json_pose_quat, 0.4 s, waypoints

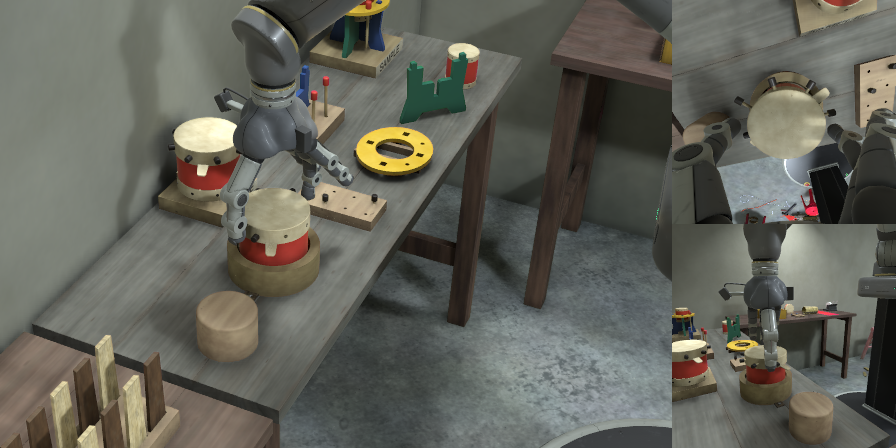R 676 50 114, 0 0 -100, -40 -92 0, 120, tips 0 -72 176, 30 116 165, 0 71 178, -30 119 162. Camera 208 1260 1021, 24 -78 -58, -95 -32 3
{"arm": {"position": [0.676, 0.050, 0.114], "rotation": [0.000, -0.979, 0.204, 0.002], "gripper": 0.120, "thumb": [0.000, -0.072, 0.176], "index": [0.030, 0.116, 0.165], "middle": [0.000, 0.071, 0.178], "ring": [-0.030, 0.119, 0.162]}}

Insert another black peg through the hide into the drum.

{"arm": {"position": [0.678, 0.037, 0.141], "rotation": [0.003, -0.969, 0.246, -0.020], "gripper": 0.101, "thumb": [0.000, -0.063, 0.175], "index": [0.030, 0.124, 0.157], "middle": [0.000, 0.057, 0.178], "ring": [-0.030, 0.125, 0.157]}}
